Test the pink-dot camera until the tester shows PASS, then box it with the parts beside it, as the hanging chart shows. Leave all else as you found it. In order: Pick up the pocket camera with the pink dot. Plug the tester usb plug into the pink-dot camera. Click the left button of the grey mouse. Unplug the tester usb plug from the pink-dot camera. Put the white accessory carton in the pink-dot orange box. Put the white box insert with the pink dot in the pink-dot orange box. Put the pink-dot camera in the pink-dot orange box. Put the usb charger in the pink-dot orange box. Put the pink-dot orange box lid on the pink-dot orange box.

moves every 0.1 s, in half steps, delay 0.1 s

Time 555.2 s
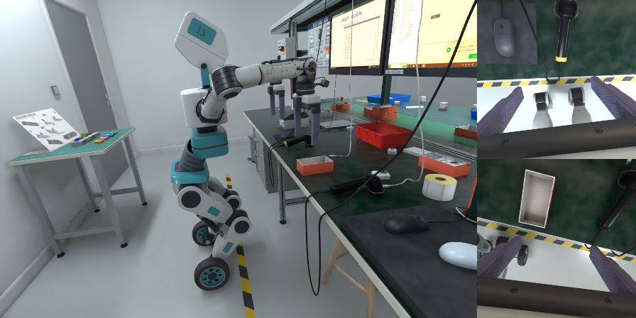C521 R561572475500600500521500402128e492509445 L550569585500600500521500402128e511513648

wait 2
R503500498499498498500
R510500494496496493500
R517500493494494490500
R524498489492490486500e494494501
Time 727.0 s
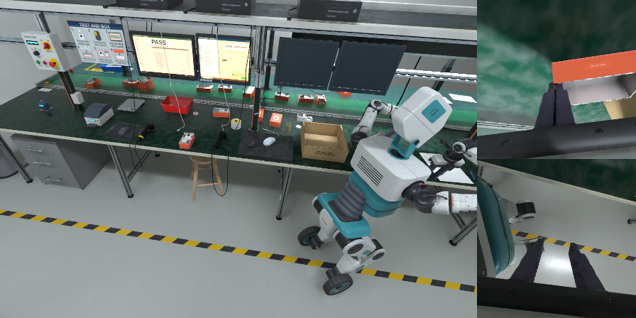C540 R763725491504597524600497494048e781673404 L777752623465586537421494439001e728688615

L494480384493468484500e503466483
L493476385493466484500e505470482
L493470385493464484500e507474482
L492462388493464487500e506472480
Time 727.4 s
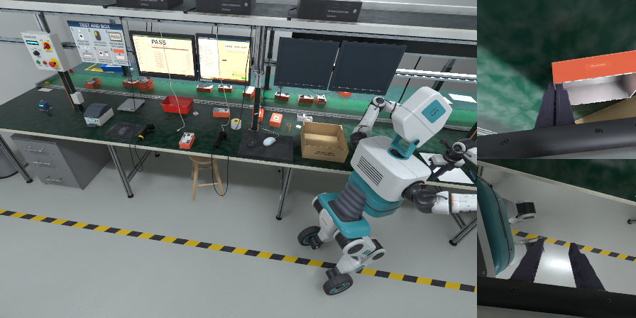C540 R763726491504597524600497494048e781673404 L775747598469591526437501422001e728680611

L495456391493464487500e508470476
L495452394493462487500e506468475
L494450395495460489500e506466472
L496454404493464490500e506468472
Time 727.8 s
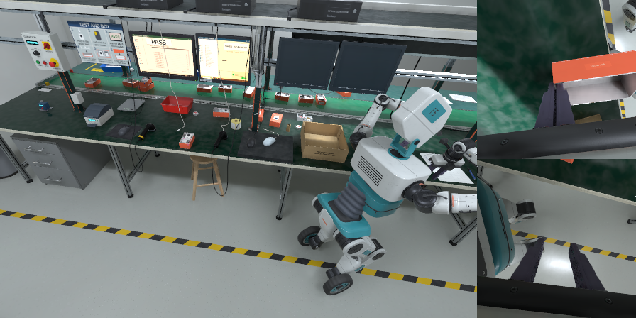C540 R763725491504597524600497494048e781673404 L774737574473595515461503408001e729674606

L496460418493470493500
L497472442496478496500
L499482465497486497500
L500492483
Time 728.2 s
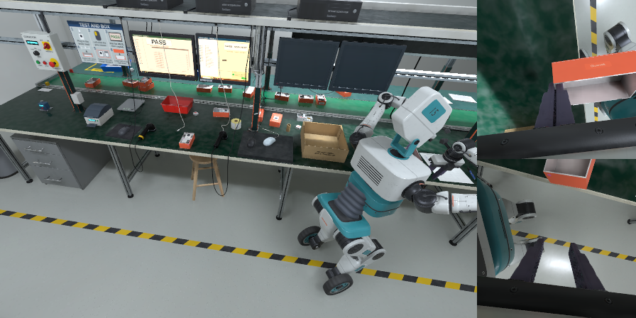C540 R763725491504597524600497494048e781673404 L773730558475597507480502402001e731668600

hold
hold
hold
B499500500
B497500499
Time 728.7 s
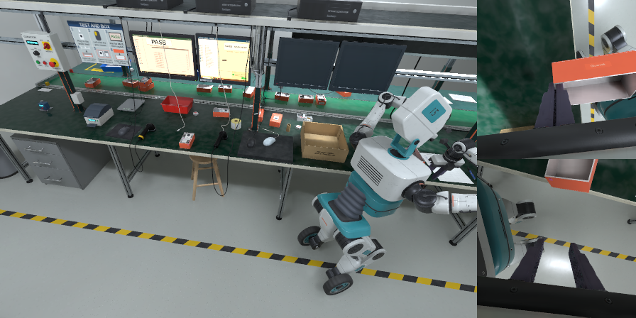C540 R763725491504597524600497494048e781673404 L773729557475597506482501402001e731667600

B493500498
B489500496
B486500495
B482500494
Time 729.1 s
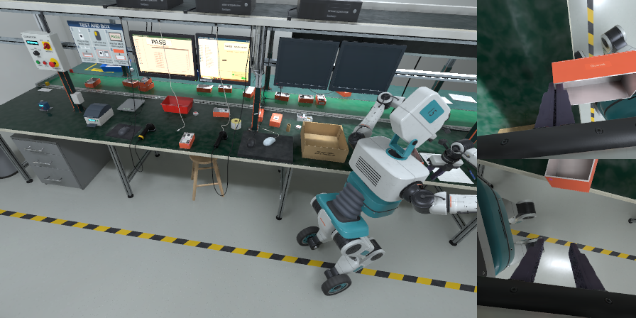C540 R760725490504597524600497493048e777673402 L770729555475597506481501402001e729667599

B478500494
B475500492
B472500491
B468501490
